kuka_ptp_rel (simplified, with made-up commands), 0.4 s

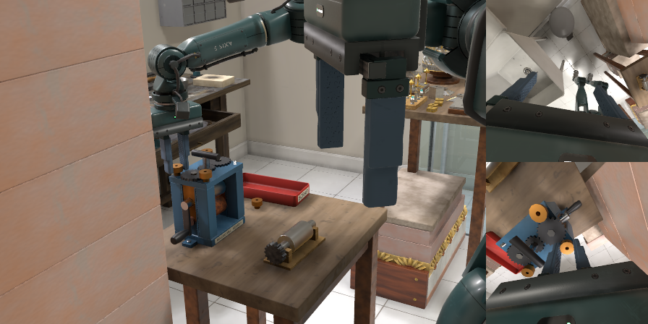R joints 94 36 -108 56 -78 79 81, 597 -319 162, 0 1 -100, 88 47 0, 24. L joints -27 132 34 84 126 -93 17, 455 382 414, 0 0 -100, 0 -100 0, 110. Torso joints 420. Base. Camera 577 769 561, -10 -93 -35, -99 12 -4

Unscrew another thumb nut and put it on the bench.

R: PTP_REL {A1 -1.31, A2 0.12, A3 2.77, A4 -0.32, A5 -2.02, A6 1.27, A7 -47.22}
R: GRIP(0.0)
L: PTP_REL {A1 -0.07, A2 0.04, A3 0.01, A4 -0.07, A5 0.01, A6 0.01, A7 -0.03}
